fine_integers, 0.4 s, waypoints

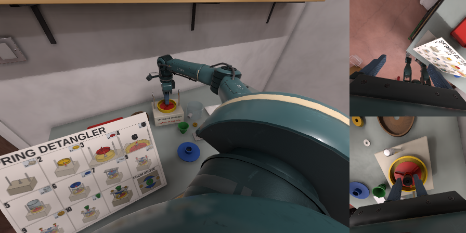R 508 -521 124, 0 1 -100, 76 -65 -1, 31. L 463 230 390, 0 0 -100, 0 -100 0, 110. Base. Head -51 41. Camera 82 -65 550, 47 -58 -66, -78 -63 0
50780,-52148,12360,-28482,-13006,-116,3131,46341,22981,38993,31412,6,3,11000,0,0,0,-8928,7235

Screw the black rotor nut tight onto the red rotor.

50819,-52106,12360,-20059,-24115,-104,3131,46358,22986,38982,31412,6,0,11000,-21,-14,-1,-8901,7224
